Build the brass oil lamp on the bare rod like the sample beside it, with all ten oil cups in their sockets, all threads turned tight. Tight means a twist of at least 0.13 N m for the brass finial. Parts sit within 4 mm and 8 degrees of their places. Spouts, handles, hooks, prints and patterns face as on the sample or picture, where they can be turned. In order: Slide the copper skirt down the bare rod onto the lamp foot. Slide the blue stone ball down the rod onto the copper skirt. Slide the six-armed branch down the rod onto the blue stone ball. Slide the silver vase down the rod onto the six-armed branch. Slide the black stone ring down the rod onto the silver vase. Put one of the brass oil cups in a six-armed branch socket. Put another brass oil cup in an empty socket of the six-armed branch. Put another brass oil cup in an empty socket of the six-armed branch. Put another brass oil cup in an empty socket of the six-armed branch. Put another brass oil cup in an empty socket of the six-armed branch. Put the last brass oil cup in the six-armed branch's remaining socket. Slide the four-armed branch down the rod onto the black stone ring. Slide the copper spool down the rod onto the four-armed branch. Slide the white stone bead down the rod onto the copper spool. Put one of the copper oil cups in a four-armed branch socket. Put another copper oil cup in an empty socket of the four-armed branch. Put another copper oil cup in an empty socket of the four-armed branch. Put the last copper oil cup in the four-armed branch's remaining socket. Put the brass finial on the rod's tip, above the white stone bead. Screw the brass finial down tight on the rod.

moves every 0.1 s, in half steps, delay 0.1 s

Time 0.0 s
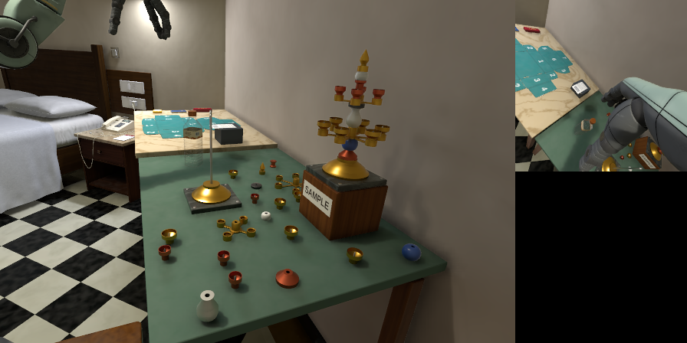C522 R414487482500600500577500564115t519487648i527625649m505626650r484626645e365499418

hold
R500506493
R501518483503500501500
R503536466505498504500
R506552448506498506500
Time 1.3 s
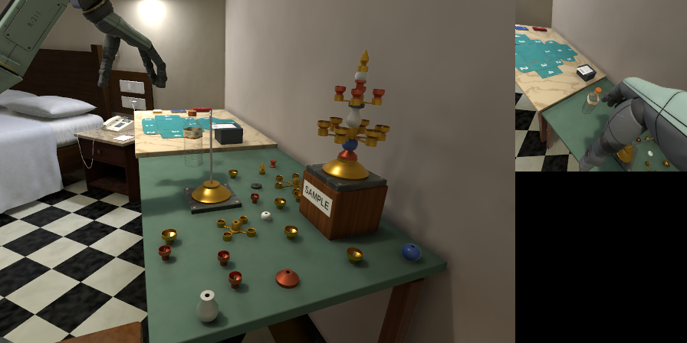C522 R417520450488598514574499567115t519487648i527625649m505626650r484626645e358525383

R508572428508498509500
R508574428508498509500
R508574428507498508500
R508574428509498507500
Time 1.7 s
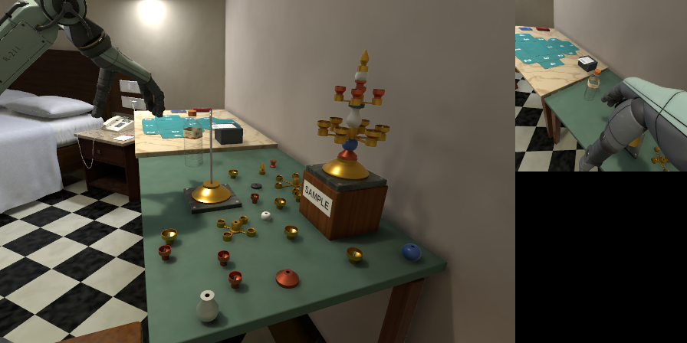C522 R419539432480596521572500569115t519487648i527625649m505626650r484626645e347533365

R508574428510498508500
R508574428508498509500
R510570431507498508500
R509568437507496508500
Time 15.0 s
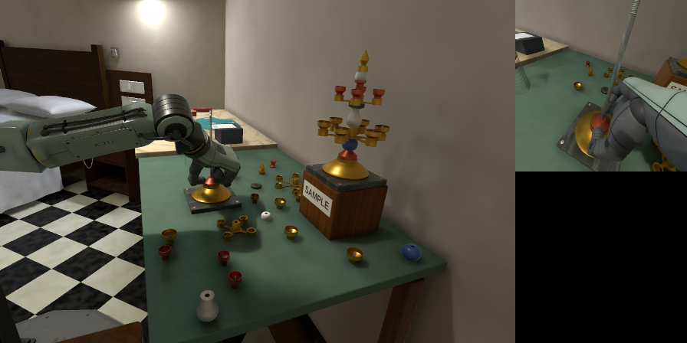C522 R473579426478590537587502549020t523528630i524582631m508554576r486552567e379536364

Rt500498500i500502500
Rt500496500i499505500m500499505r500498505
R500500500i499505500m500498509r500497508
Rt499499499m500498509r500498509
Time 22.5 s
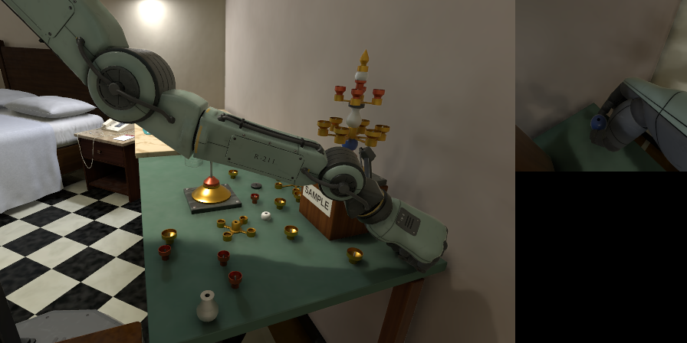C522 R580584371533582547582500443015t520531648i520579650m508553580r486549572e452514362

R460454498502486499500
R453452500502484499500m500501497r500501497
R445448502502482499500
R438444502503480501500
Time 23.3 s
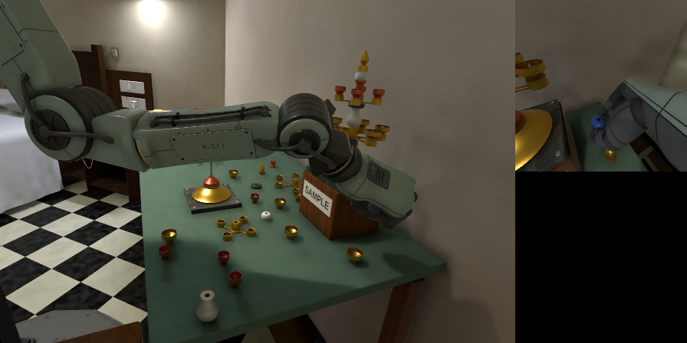C522 R557563372521581555593500464016t520531648i520579650m508554576r486551568e430527360

R421444531501476502500
R424446536500476500500
R423452543498476501500
R425456549499476503500
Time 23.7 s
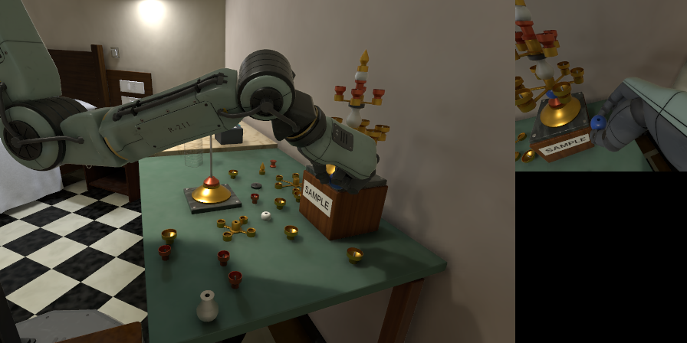C522 R537549379511581557598499482016t520531648i520579650m508554576r486551568e418532362

R426458556501474502500
R426460560501472502500
R426464560501474502500
R426466560501474502500
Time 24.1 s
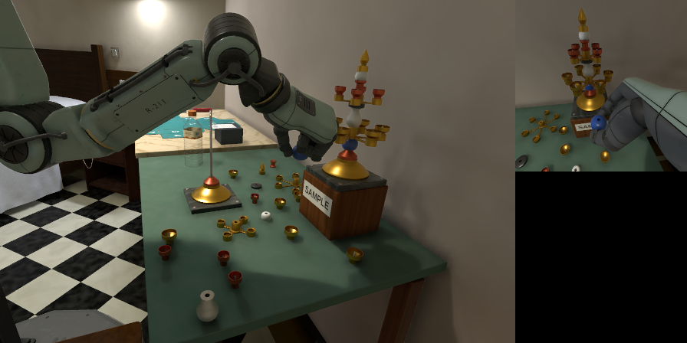C522 R519540391500582557600499501016t520531648i520579650m508554576r486551568e412534364

R426468563501476502500
R427466562501478502500
R425466561501480502500
R425468561501480502500
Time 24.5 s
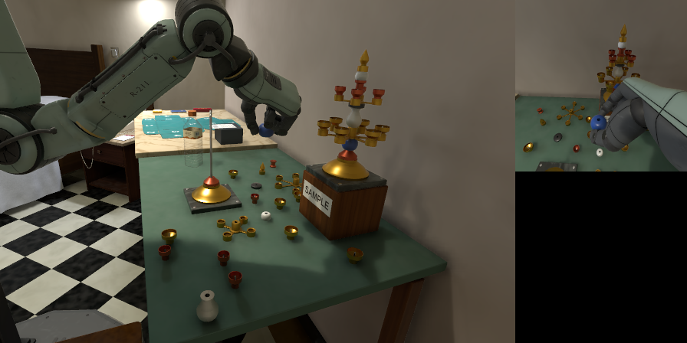C522 R504533403491582556599500516016t520531648i520579650m508554576r486551568e407535365

R423470562501480502500
R425470561501482502500
R425472558501482502500
R429478554501482502500
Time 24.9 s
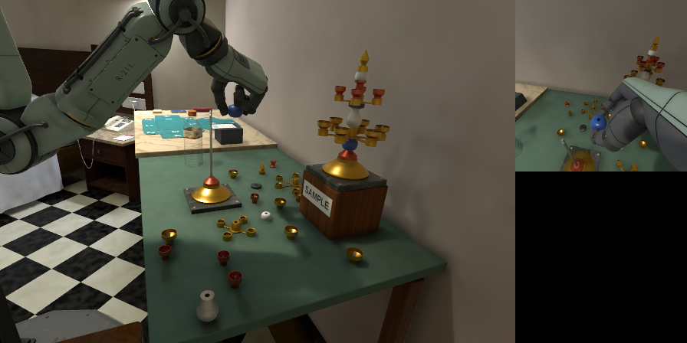C522 R487526416484582554596500529016t520531648i520579650m508554576r486551568e402536367

R447488541501484502500
R468498528503488501500
R486502515503492501500
R496502505
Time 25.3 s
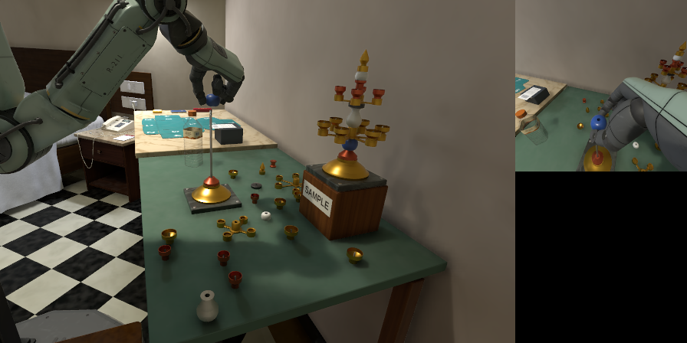C522 R475523425478582552592500539016t520531648i520579650m508554576r486551568e398536368

hold
hold
R500506500498500501500
R500514500
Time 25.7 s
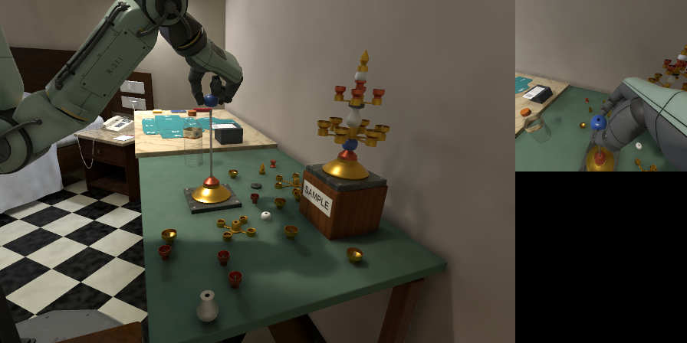C522 R474524425477582552591500541016t520531648i520579650m508554576r486551568e398536368

R498516501499500503500
R497518499
R499534498500500500500
R500554500
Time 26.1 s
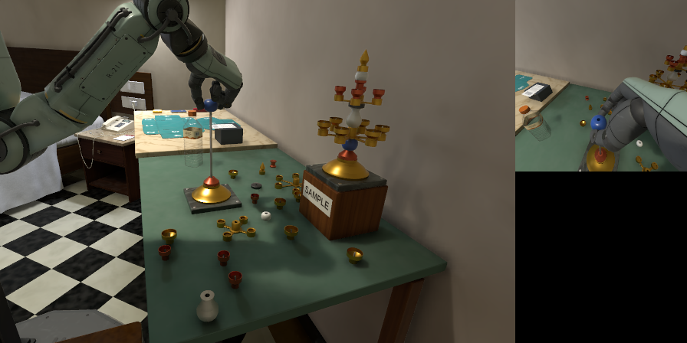C522 R474528425476582552591501541016t520531648i520579650m508554576r486551568e394537368

R500568500
R500578500
R500582500
R500582500t503519495r500501499
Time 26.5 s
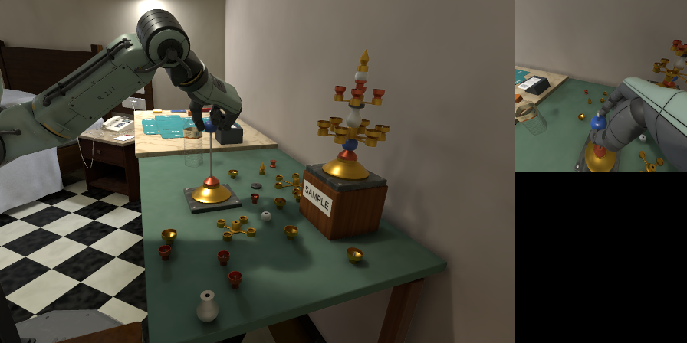C522 R474544425475582552591501541016t520531648i520579650m508554576r486551568e385537366

R500580500
R500578500
R500570500
R500558500
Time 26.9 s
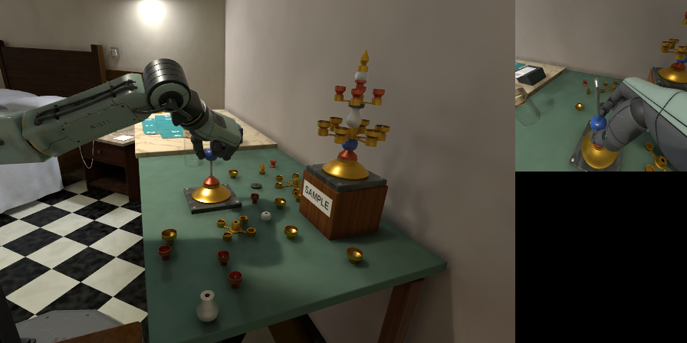C522 R474562425475582552591501541016t520531648i520579650m508554576r486552567e379536365

R500540500
R500522500
R500508500
hold
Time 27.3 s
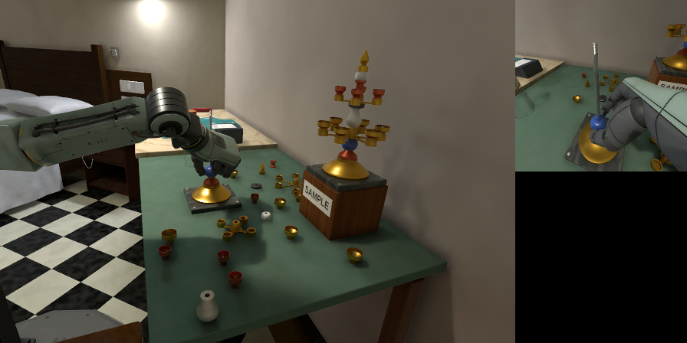C522 R474569425476582552591501541016t520531648i520579650m508554576r486552567e378536365

hold
R500500500t501510498i501491498
Rt499500500i500499500
Rt500499500i500501500
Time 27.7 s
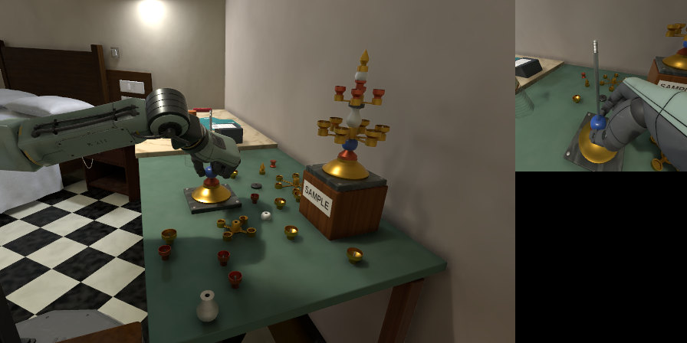C522 R474570425476582552591501541016t521531648i520579650m508554576r486552567e378536365

hold
Rt500500499i500501500
Rt500499500i500501500
Rt500495500i499505500m500500501r500500501
Rt499494500i499506500m500499506r500498506
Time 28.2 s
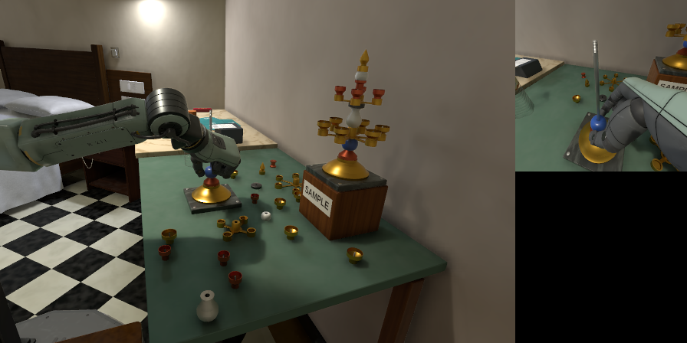C522 R474570425476582552591501541020t520528648i520582650m508554576r486552567e378536365

Rt500497500m500498509r501497508
Rm500499509r500497508
Rt500501500m500500503r500499506
Rm500500503r500500504
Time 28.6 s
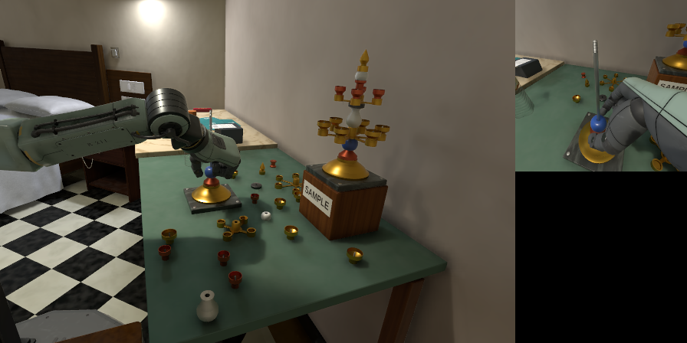C522 R474570425476582552591501541026t520524648i519587650m508552585r487548575e378536365

Rm500500503
hold
Rm500501502r500500501
R501494495500502500500t499502500i500498500
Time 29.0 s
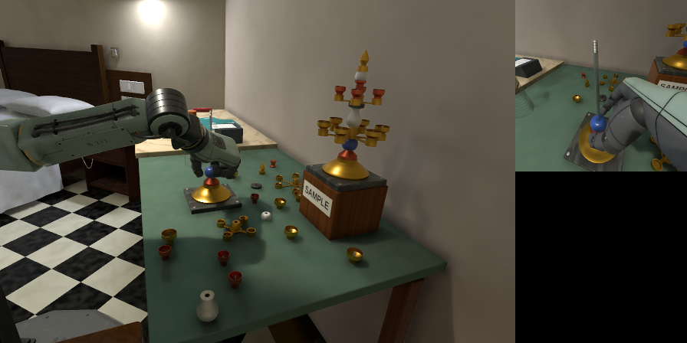C522 R474570425476582552591501541026t520525648i519588650m508552588r487548579e378536365

R503484486498504501500t500504500i501495499
R511476475497512502500t499500500i500498500
R522470463496522500500t500501500i500498500
R532468467494530501500t500508499i501491499m500500498r500500498
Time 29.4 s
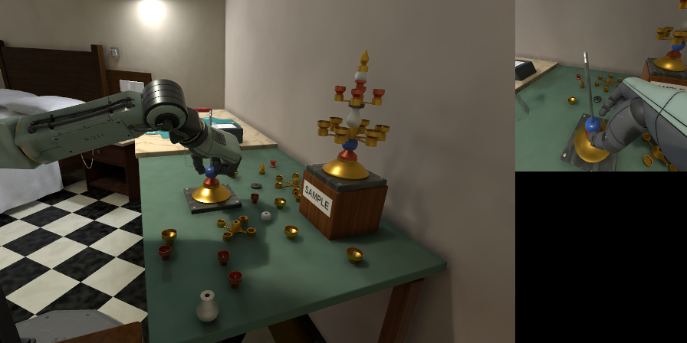C522 R476566421479583552594502534023t519527648i520585650m508553589r487548580e378536365

R538468486495534503500t500501500i500498500m500500501r500500501
R545468508495534503500i500503500r500500501
R549468527496534500500t500496501r500500501
R550468540497536499500
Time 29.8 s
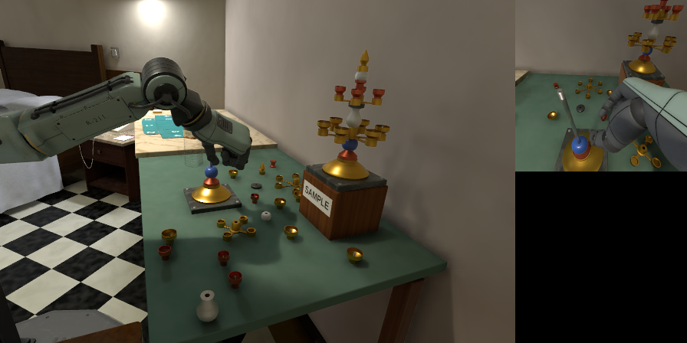C522 R487558421493585553600505506021t519528648i520584650m508553590r487548580e382537365

R546470547497536499500
R547474551497536499500
R542480552496536500500
R539486549496536500500
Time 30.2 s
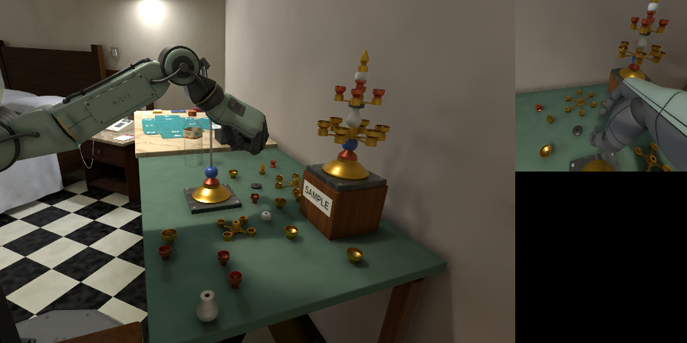C522 R498552432507586551597505478023t519527649i520585650m508553590r487548580e393537369

R536492548496536500500
R535500547496534500500
R533508543497534499500
R535518540497536499500
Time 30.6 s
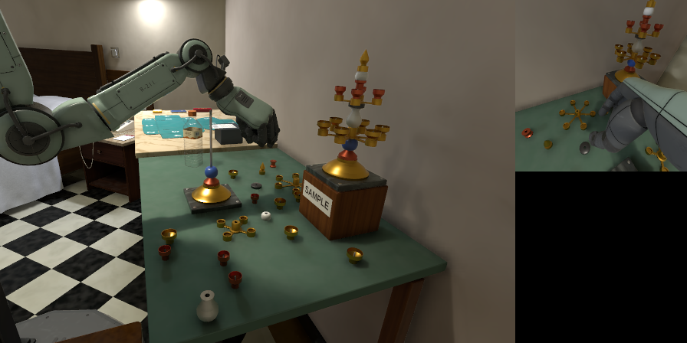C522 R505552441518587545590504456023t519527649i520585650m508553590r487548580e401535376

R539526538499536498500
R542536535501536497500
R543544533502536496500
R543548530501534495500
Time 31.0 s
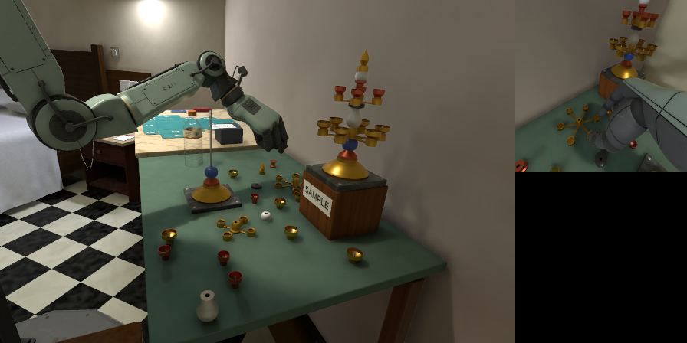C522 R514559449531587538574503433023t519527649i520585650m508553590r487548580e409532387

R543552526503532493500
R539552523503530493500
R535548519503528493500
R530544519502528492500
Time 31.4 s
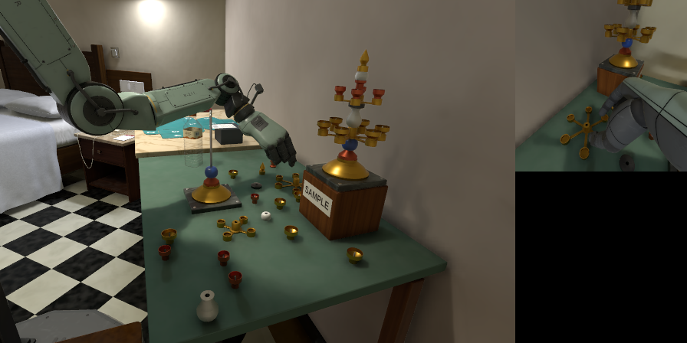C522 R525571455545584530554502416023t519527649i520585650m508553590r487548580e420525400

R523540514500524493500
R515534510501520495500
R508522505501514497500
hold
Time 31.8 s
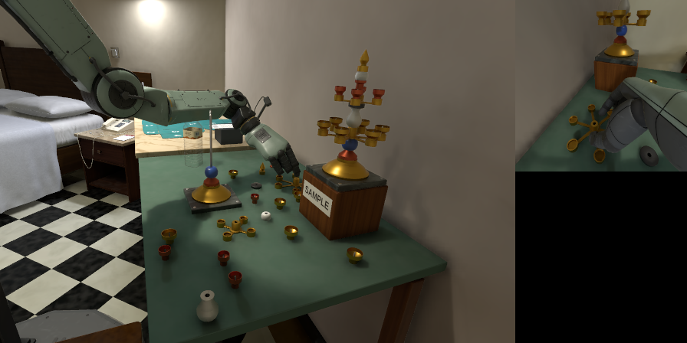C522 R529579457553582523540500408023t519527649i520585650m508553590r487548580e426519408

hold
R499500498500500500500
hold
Rt500502500i499501500
R503506498t500506500i500497500
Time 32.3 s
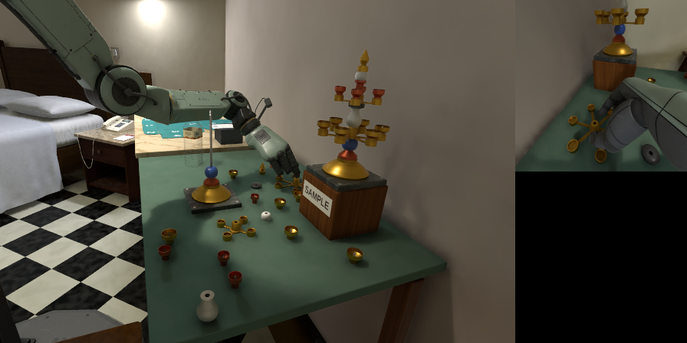C522 R529579457553582522539500408023t519527649i520585650m508553590r487548580e426519409

R510514494t500506500
R515520494t500505500i500496500
R514524496t500505500i500496500
R512524497500498500500t500504500i500496500
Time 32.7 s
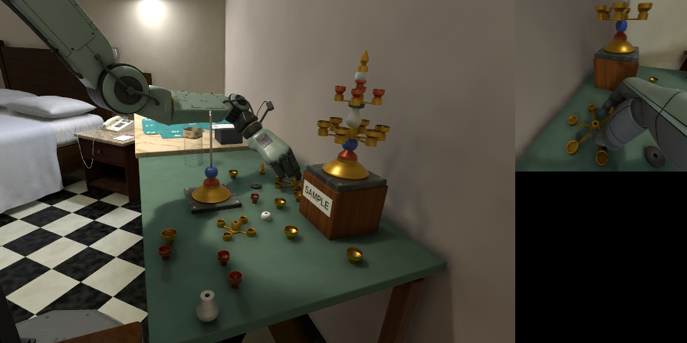C522 R531582456553582522539500408014t520534649i520582650m508553590r487548580e429517410

R509522499t500504500i501496500
R503516501t500504500i501496500
Rt499500500i500496501
Rt500499500i500496501
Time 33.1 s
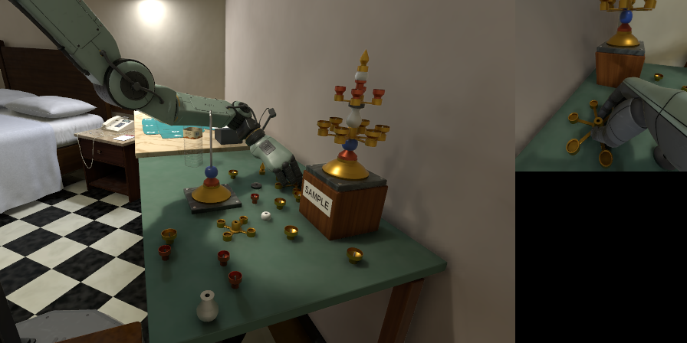C522 R533586456553582523540500408007t520539649i521577650m508553590r487548580e430516411

Ri500495500
Rt500503499
Rt500508498i501493497m500500497r500500498
Rt501513496i502490496m500499496r500500496
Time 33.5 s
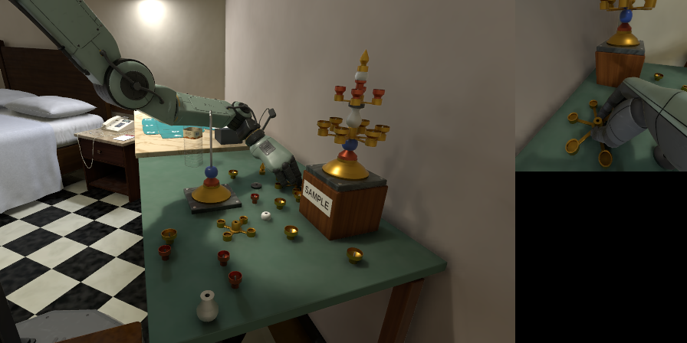C522 R533586456553582523540500408006t520538649i521574651m508553590r487548580e430516411

Rt501512497
Rm500500496r500500496
Ri501490497m500500496r500500497
Rt500510497m500500496r500500497
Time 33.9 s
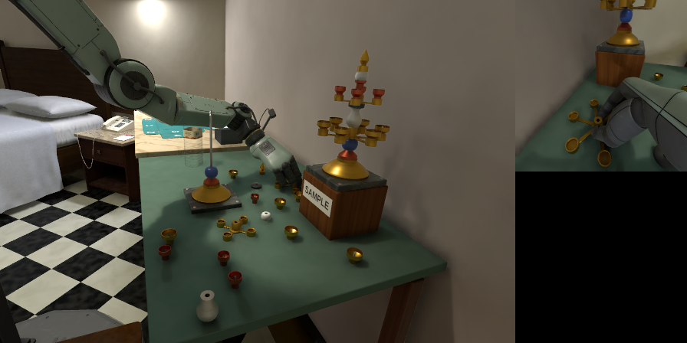C522 R533586456553582523540500408004t520540648i521573650m508552584r487548575e430516411

Rm500500496r500501497
Rt500506499i501494499m500500496r500501497
Rm500500496r500501497
R499494498500498500500m500501497r500501497
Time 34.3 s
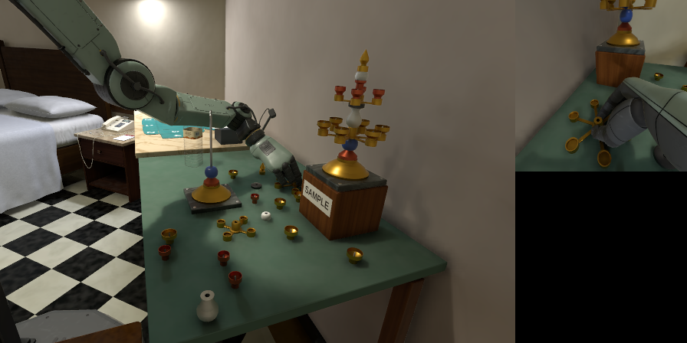C522 R533586456553582523540500408004t520539649i521574650m509552579r487549571e430516411

R495482499500492500500r500501498
R487468498500488500500t501507498i501493498r500502499
R477456497500484500500m500501499r500501499
R472448496499480498500i501492498
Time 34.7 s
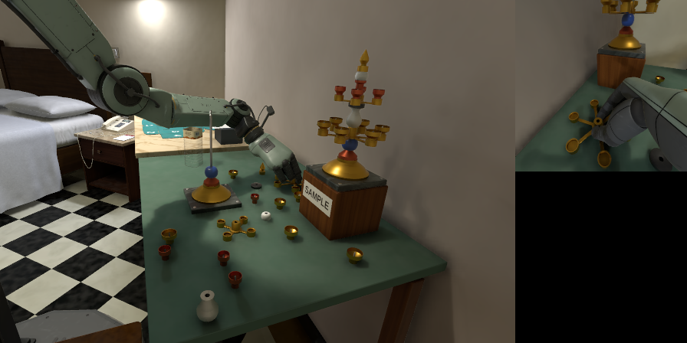C522 R531582456550582526546500411005t519539649i521574650m509553577r487551568e424522405

R469446495499478498500t502509497i501490497
R465444495499474498500t502511497i502489497
R460440496499472498500t503513496i502488496
R456436493500470500500t502514496i502486495
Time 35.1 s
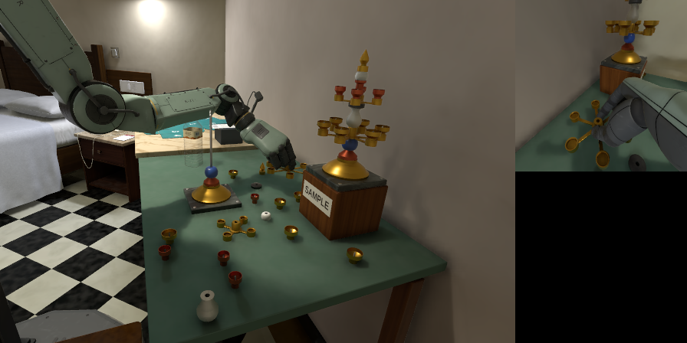C522 R524572455546582533559499420005t519540648i521573650m509554576r487551568e417528397

R454430493500468500500
R452428489500466500500t502515496
R452428486502464499500
R455428483502464499500
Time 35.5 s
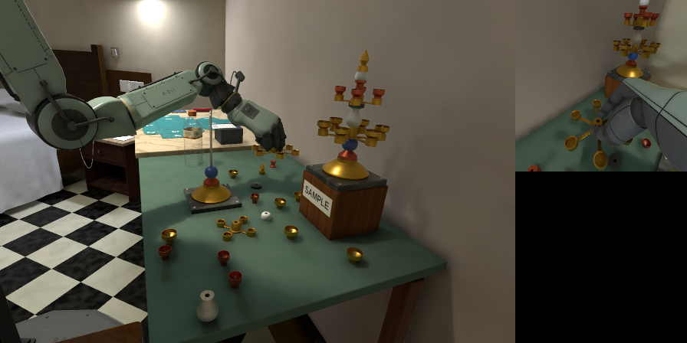C522 R514557454537583542577499436004t519540649i521572650m509554576r487551568e408533387

R458430481501464502500
R462432479501464502500
R463436473504466502500
R466440471504466502500
